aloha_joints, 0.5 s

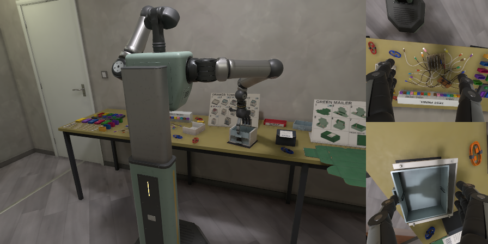R joints 89 62 -112 107 -63 -16 149, 501 -369 116, 17 -6 -98, 94 -28 18, 120, tips 0 -70 145, 23 68 146, 0 68 147, -23 68 147. L joints 153 -17 146 132 32 28 81, 402 328 337, 0 1 -100, 0 100 1, 126, tips 0 76 145, 23 -74 147, 0 -74 147, -23 -74 147. Torso joints 830. Base. Camera -979 -530 659, 88 36 -32, 36 -93 -4
[2.665, -0.296, 2.546, 2.305, 0.561, 0.486, 1.409, 1.00, 0.000, 0.076, 0.145, 0.023, -0.074, 0.147, 0.000, -0.074, 0.147, -0.023, -0.074, 0.147, 1.551, 1.090, -1.947, 1.863, -1.105, -0.282, 2.594, 0.95, 0.000, -0.070, 0.145, 0.023, 0.068, 0.146, 0.000, 0.068, 0.147, -0.023, 0.068, 0.147, 0.830, 0.000, 0.000, 0.000]

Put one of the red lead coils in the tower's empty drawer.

[2.666, -0.296, 2.546, 2.307, 0.561, 0.486, 1.408, 1.00, 0.000, 0.076, 0.145, 0.023, -0.074, 0.147, 0.000, -0.074, 0.147, -0.023, -0.074, 0.147, 1.563, 1.087, -1.933, 1.854, -1.125, -0.269, 2.592, 0.95, 0.000, -0.070, 0.145, 0.023, 0.068, 0.147, 0.000, 0.067, 0.147, -0.023, 0.068, 0.147, 0.830, 0.000, 0.000, 0.000]
